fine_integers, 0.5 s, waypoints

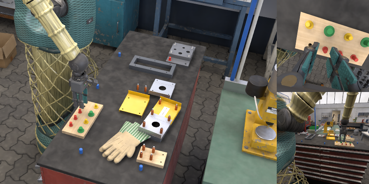R 517 -510 79, 0 0 -100, 21 -98 0, 30. Base. Camera 1363 -1544 1214, -36 69 -62, 86 50 7
51665,-50970,7900,-31191,-3362,-36,3000,0,0,0

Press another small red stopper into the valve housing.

51618,-51748,6828,-31227,-3416,51,3000,2,0,-1
